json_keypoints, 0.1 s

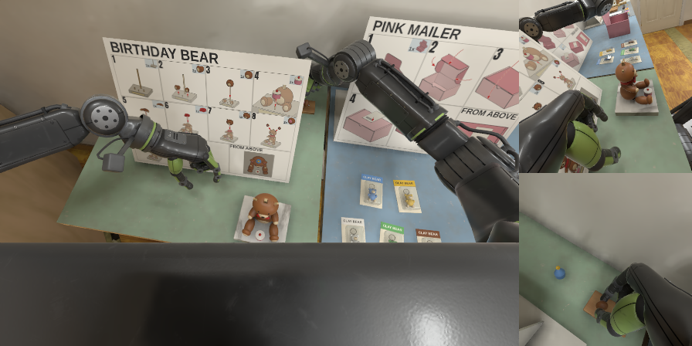R 572 -105 49, -16 36 -92, 99 2 -16, 2, tips 15 34 123, 16 59 124, 7 43 64, -10 41 58, -21 41 52. L 292 127 99, -32 -15 -94, -24 97 -7, 28, tips 15 -17 124, 15 -77 125, 6 -44 75, -10 -40 66, -21 -39 60. Base. Head 0 66. Camera 83 1 612, 41 0 -91, 0 -100 0
{"right": {"points": [590.7, -149.0, 158.9, 560.9, -105.4, 50.6, 582.5, -104.9, 47.1], "thumb": [15.4, 34.4, 123.1], "index": [15.8, 59.2, 124.2], "middle": [6.7, 43.4, 64.3], "ring": [-9.7, 40.6, 57.9], "little": [-21.5, 40.6, 52.3]}, "left": {"points": [330.0, 145.0, 211.6, 285.9, 150.7, 97.5, 297.7, 103.9, 100.9], "thumb": [14.7, -16.7, 124.5], "index": [15.3, -76.7, 125.5], "middle": [6.4, -43.6, 74.7], "ring": [-9.8, -40.3, 66.3], "little": [-21.4, -39.0, 59.9]}, "base": [0.0, 0.0, 0.000], "head": [0.000, 1.150]}

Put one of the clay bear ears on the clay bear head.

{"right": {"points": [592.2, -148.1, 159.9, 562.0, -105.4, 51.5, 581.7, -104.8, 48.1], "thumb": [15.4, 35.5, 122.9], "index": [16.1, 57.9, 123.9], "middle": [6.6, 43.8, 63.7], "ring": [-10.2, 42.1, 57.4], "little": [-21.2, 40.7, 52.3]}, "left": {"points": [329.7, 144.7, 211.6, 285.6, 150.5, 97.6, 297.3, 103.9, 100.8], "thumb": [14.7, -16.9, 124.5], "index": [15.3, -76.7, 125.4], "middle": [6.0, -44.3, 74.4], "ring": [-9.8, -40.4, 66.4], "little": [-21.1, -39.1, 60.6]}, "base": [0.0, 0.2, 0.000]}
